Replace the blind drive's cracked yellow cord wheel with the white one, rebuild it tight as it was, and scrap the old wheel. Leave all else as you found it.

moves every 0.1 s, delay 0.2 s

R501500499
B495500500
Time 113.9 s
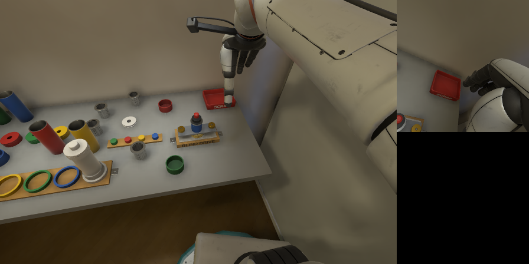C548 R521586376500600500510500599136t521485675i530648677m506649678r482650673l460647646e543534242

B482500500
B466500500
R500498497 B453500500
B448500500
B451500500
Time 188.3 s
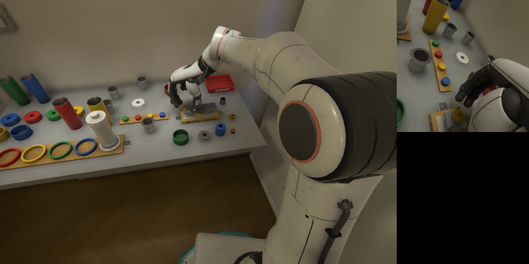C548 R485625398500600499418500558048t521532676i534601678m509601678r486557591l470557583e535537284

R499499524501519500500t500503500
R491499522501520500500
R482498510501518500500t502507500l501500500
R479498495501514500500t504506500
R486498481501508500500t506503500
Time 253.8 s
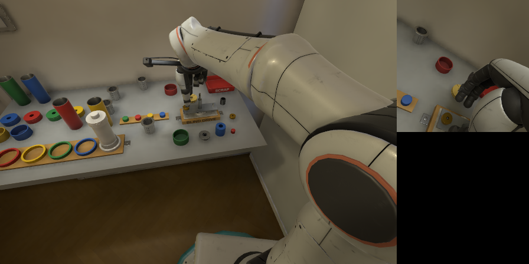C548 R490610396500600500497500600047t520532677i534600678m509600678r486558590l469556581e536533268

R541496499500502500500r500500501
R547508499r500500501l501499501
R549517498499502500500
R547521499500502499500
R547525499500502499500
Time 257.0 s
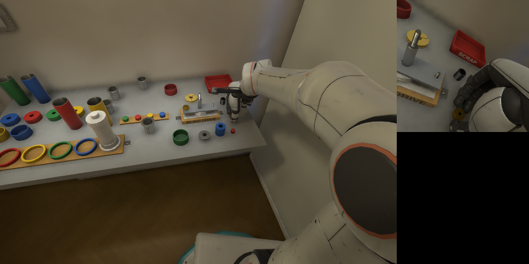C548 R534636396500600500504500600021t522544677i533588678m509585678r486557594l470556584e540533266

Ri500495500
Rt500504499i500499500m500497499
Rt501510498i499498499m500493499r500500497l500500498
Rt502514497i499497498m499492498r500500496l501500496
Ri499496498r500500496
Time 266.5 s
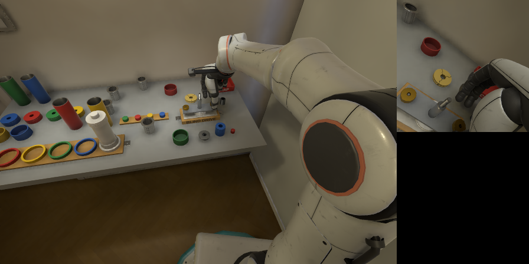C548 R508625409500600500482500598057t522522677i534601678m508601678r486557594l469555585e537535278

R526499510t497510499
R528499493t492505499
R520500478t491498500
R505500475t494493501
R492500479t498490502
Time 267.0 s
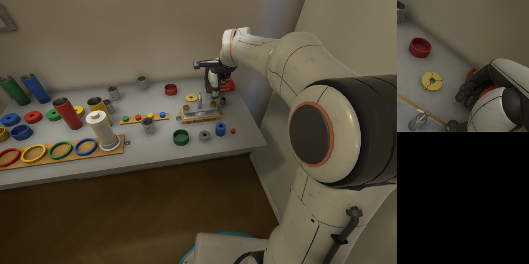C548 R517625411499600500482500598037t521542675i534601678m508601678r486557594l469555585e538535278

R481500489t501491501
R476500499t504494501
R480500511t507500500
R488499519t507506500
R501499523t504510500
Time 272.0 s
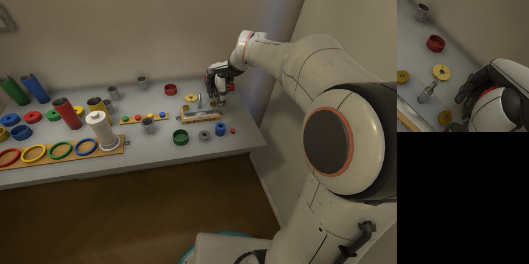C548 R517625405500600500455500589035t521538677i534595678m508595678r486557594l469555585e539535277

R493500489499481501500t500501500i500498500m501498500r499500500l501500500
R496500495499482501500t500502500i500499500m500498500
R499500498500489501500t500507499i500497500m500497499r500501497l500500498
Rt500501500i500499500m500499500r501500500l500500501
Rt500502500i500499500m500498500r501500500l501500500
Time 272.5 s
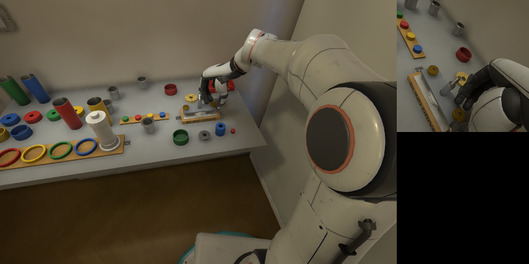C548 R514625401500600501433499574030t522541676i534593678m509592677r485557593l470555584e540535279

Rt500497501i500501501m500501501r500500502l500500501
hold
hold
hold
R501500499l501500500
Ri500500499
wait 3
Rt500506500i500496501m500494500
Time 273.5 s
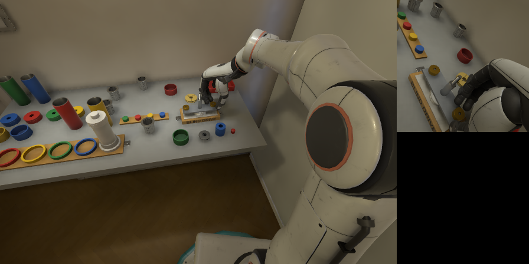C548 R514625401499600500433499574030t522541677i534593677m509592678r486557594l470555584e540535279

Rt500511500i500490501m500489500
Rt500505500i500489500m500494500
Rt500500499i500493499m500494499
R500500499t500509497r500500499
Rt502523493i498492497m500491496r500500496l500501497
Rt503536488i497486495m499487494l501500496
Rt504538486i497484494m499485493r500500496l501501496
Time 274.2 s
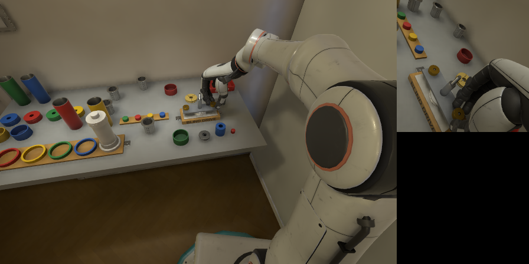C548 R514625401499600501433499574018t521544677i534584678m509584678r486557593l470555584e540535279

Rt504538486m499484493r500500496l501501496
R500499499500500500500t504537486r500500496
Rt503535487m500486494r500501496l500501497
Rt503532488i497486495m500488494r500501496l500501497
R500499499500506500500t503530490i497487496m500489495r499501496l500501497
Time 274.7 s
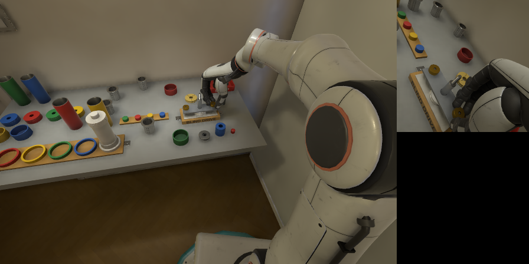C548 R514625401500600500433500574015t522546677i534583678m509582678r486558586l470557577e540535279

R500500499500517500500t502528490i497488496m499490495r499501496l500501497
R500500498500524500500t503526491i497490496m499491496l500501497
R500500498501526500500t506525492i498491497r500502497l500501498
R501500499501524500500t508523492i498490496m500489495
R501500499501523500500t510527491i497488496m500486494r500502499
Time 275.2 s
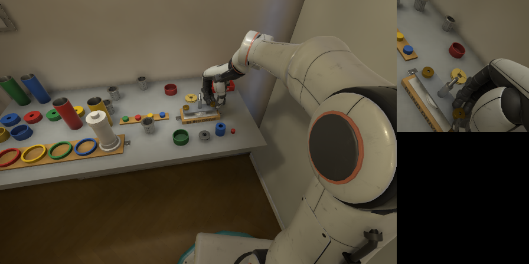C548 R514625401500600499454501589013t517549676i534582678m508584678r486559581l469559573e539534273

R501500499500522499500t510528491
R501500499500522499500t511529490i497487495m499485493
R501500499500522499500t511527491i497488496
R501500499500523500500t512526491
R501500500500525500500
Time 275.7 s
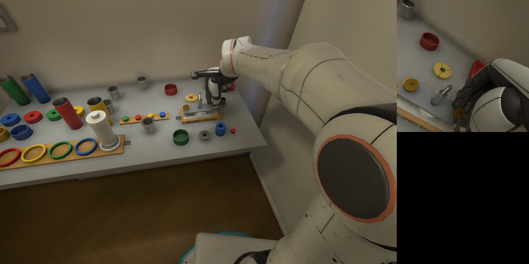C548 R514625401499600500494500600013t517549676i534582678m509584678r486561580l469559572e538533269

R501500500499528499500
R501499500499524499500t513524492i497490496m499486494
R502499500500513499500t516524492
R503499499500505500500i497491497
Rt518523493
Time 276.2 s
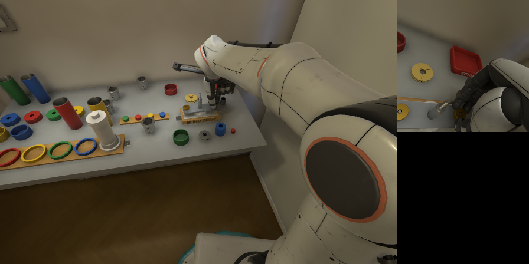C548 R513625401500600500536500593013t514549676i534581677m509585678r486561580l469559572e536534272

Rt518524492i497490496m499485493
Rt509514497i498494498m499491497
Rt499502500i500499500m500499500
Rt498499500i500501500m500501500
R502499499t499499499i500501499m500502499
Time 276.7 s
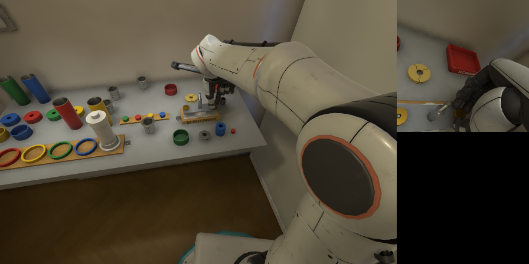C548 R513625401500600500536500593014t516548676i535582678m509585679r486561580l469559572e536534272

R502499499t500499499i499501499m500502499
Rt500498500i499502500m500503500
R501495499t503493500i499508500m500507500r500498503l500499502
R501488499500498500500t504488500i500515500m500511500r500499505l500499505
R503483502500495500500t505489500i500514500m500510500r500499505l500498504
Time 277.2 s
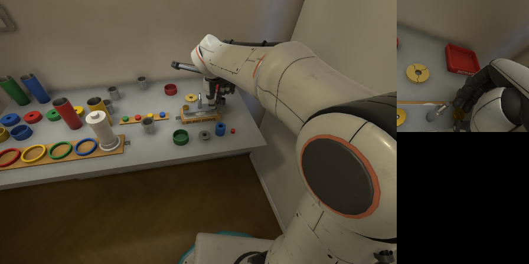C548 R514625401500600500537500593024t516544676i534587678m509590678r486560580l469559573e536534272

R507483506500492500500i500507500r500498509l501498507
R510488510500488500500t502498500m500502500l501499505
R511495512500485500500r500499507l500501504
R513501514500484500500l500500502
R514505515501483501500
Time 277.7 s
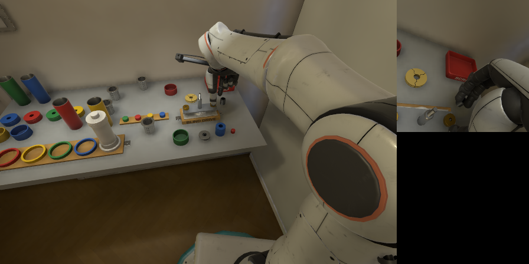C548 R517618405500600500523500597045t521533676i534600678m509600678r486557591l469557581e537534272

R513507514501483501500l501499501
R514508514501483501500l501499501
R513507514501483501500l501499501
R514508514501484500500l501499501
R513508514501486500500
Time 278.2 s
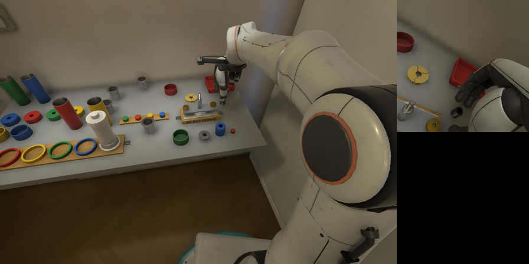C548 R523622413500600499491501600046t521533676i534600678m509600678r486557594l470556584e539535280

R513508514501488501500l500500501
R510506511501492501500
R505503505
R502500500500499500500
hold
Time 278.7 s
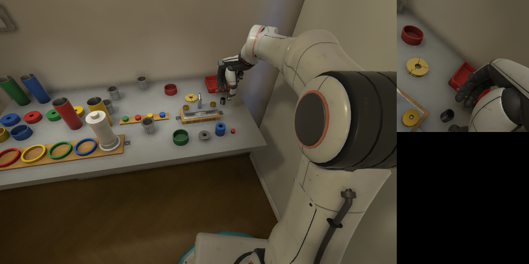C548 R529626420500600500469500595046t521533676i534600678m509600678r486557594l470555585e541538288

hold
R496506498t501504500i500496500m500495500
R493514497
R494520498t500504500i500496500m500495500
R496520498t500503500i500496500m500495500
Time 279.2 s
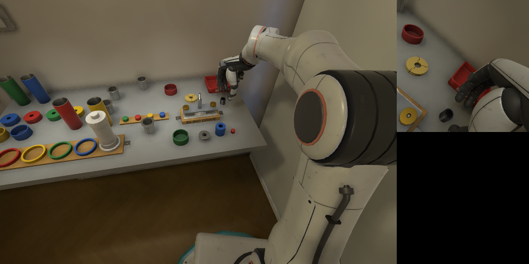C548 R528628419500600500469500595041t521535676i534598678m509597678r486557594l470555585e541538289

R497517498t500503500i500496500m500495500
R499512499t500503500i500496500m500495500
R500506499t500503500i500496500m500495500
Rt500503500i500496500m500495500
Rt500503500i500495500m500495500
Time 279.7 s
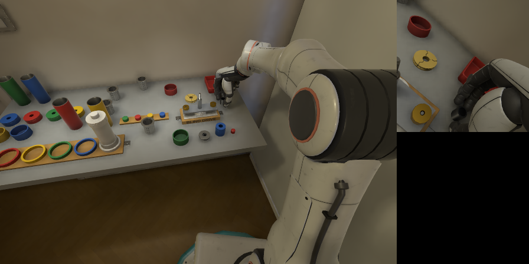C548 R527637419500600500469500595029t521540676i534591678m509590678r486557594l470555585e541539291

Rt500504500i500495500m500494500
Rt500504500i500495500m500494500
Rt500505500i499495500m500494500
Rt500505500i499495500m500494499
Rt500501500i500495500m500500499
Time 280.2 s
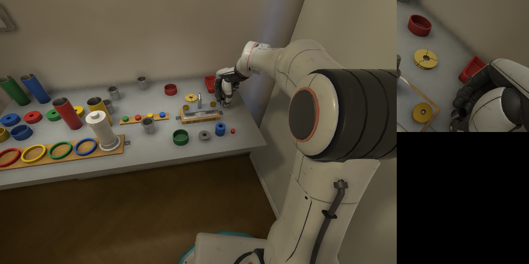C548 R527637419500600500469500595018t522543677i534584678m509581678r486557594l470555585e540539291

Rt500504499i500499500m500498499
Rt500508498i499498499m500496498r500500498l500500498
Rt501512497i499497498m500494498r500500496l501500496
Rt501512497i499496498r500500496l501501496
Rt501512497i499495498r500500496l501501496
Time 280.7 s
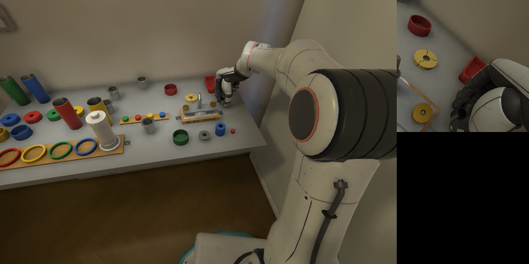C548 R527637419500600500469500595015t521544677i534581678m509578678r486557592l470556583e540539291

Rr500500496l501501496
Rr500500496
Rr500501496l500501497
Rr499501496l500501497
hold
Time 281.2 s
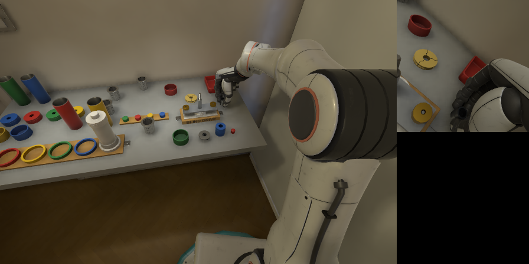C548 R527637419500600500469500595014t522545677i534582678m509578678r486557585l470557577e540539291

Rr499501496l500501497
hold
hold
Rr500502499l500501499
R500498499
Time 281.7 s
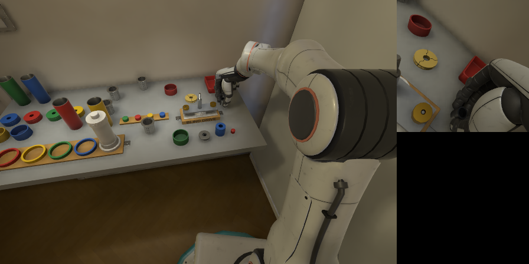C548 R527637419500600500469500595014t522545677i534582678m509578678r486559580l469559573e540539291

R499492498
R496484496r500502499
R489473490
R482465485
R477459481
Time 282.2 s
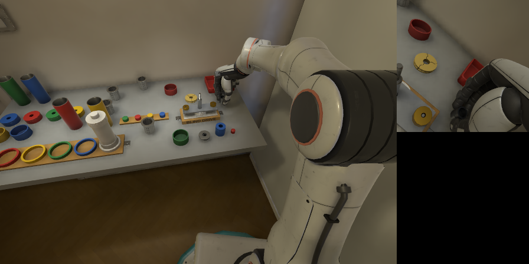C548 R524631417500600500469500595014t522545677i534582678m509578678r486561579l469560572e540538287

R475458479
R474457479
R474457479
R475459480
R477464481
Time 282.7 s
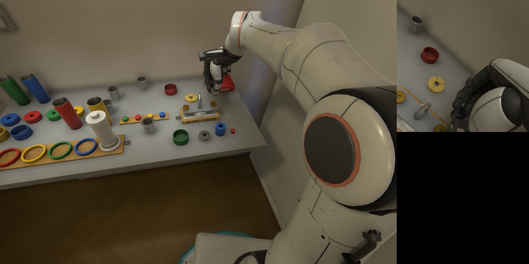C548 R509606406500600501469499595014t522545677i534582678m509578678r486561579l469560572e538534274

R480480484
R484497487
R491519492
R496531497
R499531499
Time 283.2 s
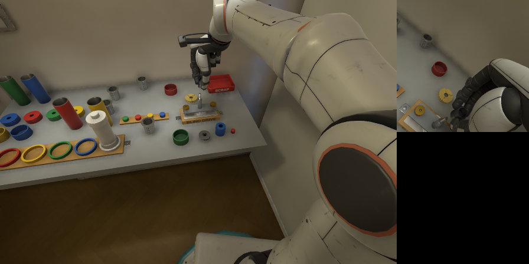C548 R501605400501600500469500595014t522545677i534582678m509578678r486561579l469560572e538533268

R501524499
R501511499
hold
hold
hold
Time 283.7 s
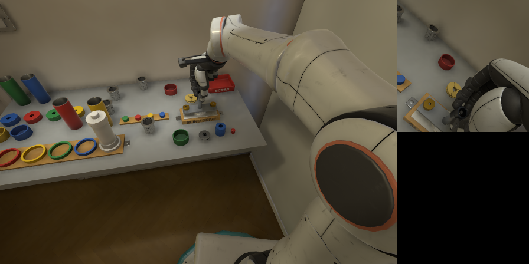C548 R501613400500600500469500595014t522545677i534582678m509578678r486561579l469560572e538533269

hold
hold
R501498500
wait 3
R500500499
R500502500
R501504500
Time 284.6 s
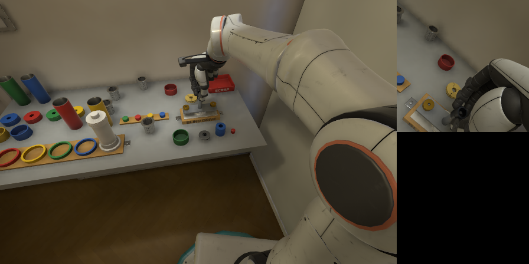C548 R501613400500600500469500595014t522545677i534582678m509578678r486561579l469560572e538533269

R501505499
R501508499
R500512499
R500517499
R501519500
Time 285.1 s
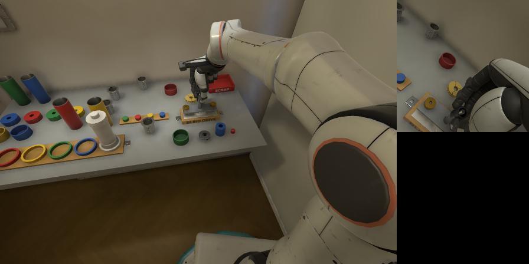C548 R501618400500600500469500595014t522545677i534582678m509578678r486561579l469560572e537533270

R501517500
R501512499
R500505499
hold
hold
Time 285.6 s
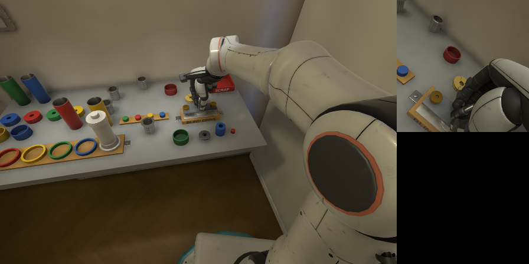C548 R501625400500600500469500595014t522545677i534582678m509578678r486561579l469560572e537534272

R501499500t500509498i499496499m500497499
Rt500503500i500499500m500499500
Rt500499500i500501500m500501500
Rt500499500i500501500m500501500
R501499499t500498500i500502500m500502500
Ri500503500m500503500
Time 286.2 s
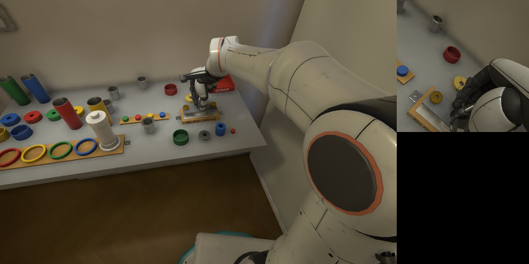C548 R501625400500600500469500595017t522543677i534583678m509579678r486561579l469560572e537534272

Rt500495500i500507500m500508500r500499502l500499502
R500498499t500490500i500512500m500516500r500500505l500500504
R500489499t500486500i500515500m500519500r500497508l501498504
R501479499t500486500i500516500m500519500r500498504l501497508
R502466498t500492500r500496506l501498505
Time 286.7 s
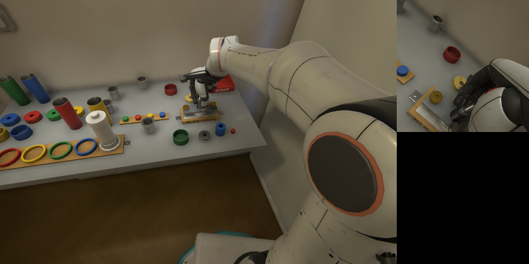C548 R501624400500600500469500595042t521533677i534596678m509595678r486560584l469559576e537534271

R503458496t500498500r500497505l500500504
R507457491m500501500l501500502
R512463486r500500503l501500502
R518480480
R523498476r500501502l500499502
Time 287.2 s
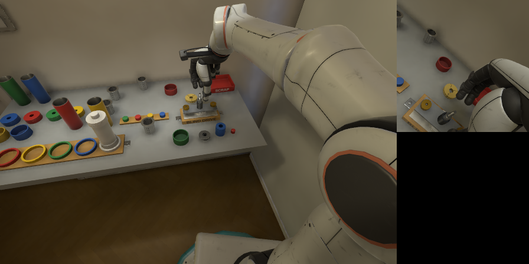C548 R504603396500600501469499595060t521526677i534607678m509607678r486556592l470556583e539533265

R526516472
R528527469
R527532470
R525533473
R519530479
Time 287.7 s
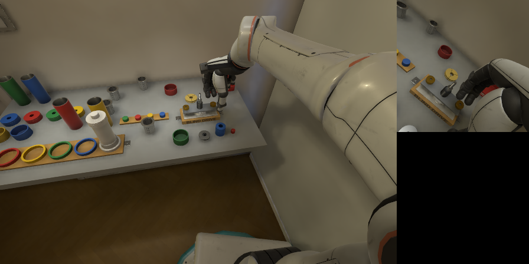C548 R517612382500600501469499595059t521526677i534607678m509607678r486557594l469555584e541533249

R513523486
R506513493
R502504498
hold
hold
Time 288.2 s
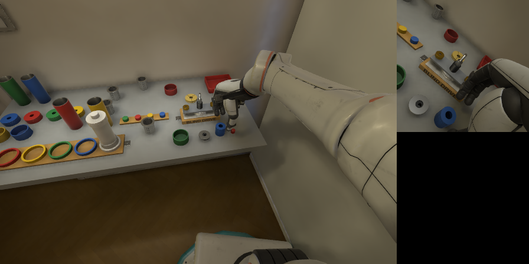C548 R522622375500600500469500595059t521526677i534607678m509607678r486557594l469555584e540533244

hold
hold
hold
R500500500
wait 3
R498507498t500506500i500495500m500495500
R495515497
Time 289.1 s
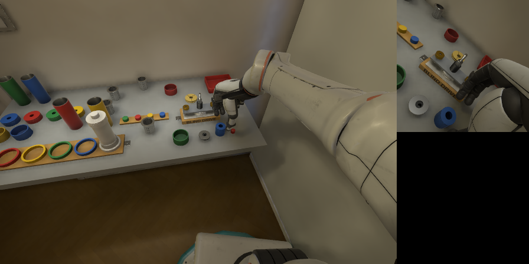C548 R522622376500600500469500595059t521526677i534607678m509607678r486557594l469555584e541533245

R494520497t500506500i500495500m500495500
R496520498t500506500i500495500m500495500
R498516499t500505500i500495500m500495500
R500511499t500505500i500495500m500495500
R500505499t500506500i500495500m500495500
